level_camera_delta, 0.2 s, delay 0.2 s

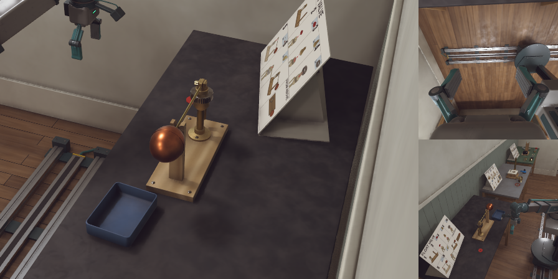R -265 887 1448, 0 100 0, -30 0 -95, 96. Camera 1092, 3 63 78, 100 -5 0

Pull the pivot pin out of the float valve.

R611472466500500499500
